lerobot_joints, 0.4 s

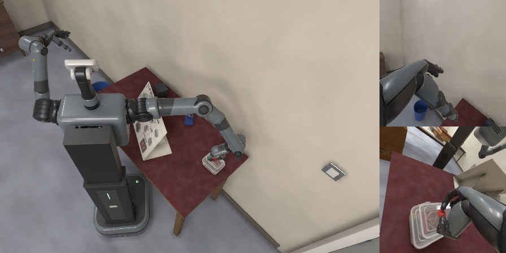R joints 9 102 -124 67 19 79 -21, -9 -638 89, 1 3 -100, 7 100 3, 6, tips 17 30 107, 25 61 109, 6 44 68, -13 41 60. L joints 31 26 13 128 51 -91 57, 572 200 507, 25 -75 -62, -97 -19 -16, 96, tips 17 13 122, 29 -106 123, 6 -107 125, -18 -107 121. Torso joints 748. Base. Camera -715 -270 1476, 56 -14 -81, -10 -99 10
{"right_j1.pos": 9.4, "right_j2.pos": 102.0, "right_j3.pos": -124.0, "right_j4.pos": 66.7, "right_j5.pos": 19.1, "right_j6.pos": 78.7, "right_j7.pos": -20.7, "right_grip.pos": 6, "right_thumb_x.pos": 17.0, "right_thumb_y.pos": 29.6, "right_thumb_z.pos": 106.8, "right_index_x.pos": 25.2, "right_index_y.pos": 60.8, "right_index_z.pos": 109.0, "right_middle_x.pos": 5.6, "right_middle_y.pos": 43.7, "right_middle_z.pos": 67.5, "right_ring_x.pos": -13.3, "right_ring_y.pos": 41.3, "right_ring_z.pos": 59.8, "left_j1.pos": 30.8, "left_j2.pos": 26.4, "left_j3.pos": 13.3, "left_j4.pos": 128.2, "left_j5.pos": 51.0, "left_j6.pos": -90.6, "left_j7.pos": 57.0, "left_grip.pos": 100, "left_thumb_x.pos": 16.8, "left_thumb_y.pos": 12.7, "left_thumb_z.pos": 122.0, "left_index_x.pos": 29.1, "left_index_y.pos": -106.0, "left_index_z.pos": 123.5, "left_middle_x.pos": 5.6, "left_middle_y.pos": -106.9, "left_middle_z.pos": 124.6, "left_ring_x.pos": -18.0, "left_ring_y.pos": -107.0, "left_ring_z.pos": 121.0, "t1.pos": 748.2, "forward.pos": 0.0, "left.pos": 0.0, "turn_left.pos": 0.0}

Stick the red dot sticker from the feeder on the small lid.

{"right_j1.pos": 9.5, "right_j2.pos": 102.5, "right_j3.pos": -123.8, "right_j4.pos": 68.4, "right_j5.pos": 18.8, "right_j6.pos": 77.6, "right_j7.pos": -20.9, "right_grip.pos": 14, "right_thumb_x.pos": 17.1, "right_thumb_y.pos": 25.6, "right_thumb_z.pos": 107.8, "right_index_x.pos": 26.2, "right_index_y.pos": 66.9, "right_index_z.pos": 108.8, "right_middle_x.pos": 5.6, "right_middle_y.pos": 43.5, "right_middle_z.pos": 75.1, "right_ring_x.pos": -13.3, "right_ring_y.pos": 39.8, "right_ring_z.pos": 67.1, "left_j1.pos": 30.8, "left_j2.pos": 26.4, "left_j3.pos": 13.3, "left_j4.pos": 128.2, "left_j5.pos": 50.9, "left_j6.pos": -90.7, "left_j7.pos": 57.1, "left_grip.pos": 100, "left_thumb_x.pos": 16.8, "left_thumb_y.pos": 12.6, "left_thumb_z.pos": 122.0, "left_index_x.pos": 29.1, "left_index_y.pos": -105.9, "left_index_z.pos": 123.5, "left_middle_x.pos": 5.6, "left_middle_y.pos": -106.9, "left_middle_z.pos": 124.6, "left_ring_x.pos": -18.0, "left_ring_y.pos": -107.0, "left_ring_z.pos": 121.0, "t1.pos": 748.1, "forward.pos": 0.0, "left.pos": 0.0, "turn_left.pos": 0.0}
